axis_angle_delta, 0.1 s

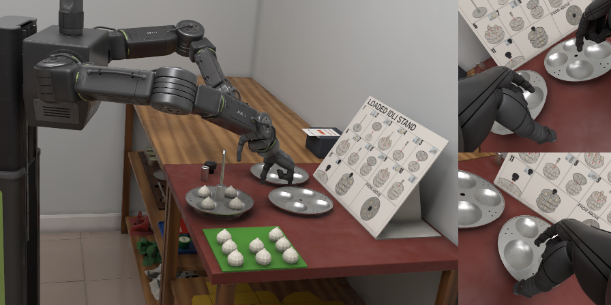R 640 -72 65, -6 18 -98, 97 25 -1, 45, tips 12 0 104, 13 78 106, 5 37 63, -8 34 56, -18 33 50. L 575 60 76, 4 -32 -95, -99 -12 0, 45, tips 12 0 105, 12 -78 106, 6 -36 62, -8 -34 55, -18 -33 50. Base. Camera 463 -1672 703, 2 94 -33, 100 1 9

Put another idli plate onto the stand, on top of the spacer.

right position: 1.4 3.8 -0.6; rotation: -0.18 -0.08 -0.98 3.6; thumb: 0.1 0.0 0.0; index: 0.0 0.1 -0.1; middle: 0.0 0.0 0.0; ring: 0.0 0.0 -0.1; little: 0.0 0.0 0.0
left position: 3.1 6.2 -1.0; rotation: 0.99 0.07 -0.16 3.2; gripper: 4.5; thumb: 0.0 0.0 0.0; index: 0.0 0.0 0.0; middle: 0.0 0.0 0.0; little: 0.0 0.0 0.0
base: 0.0 0.0 0.0
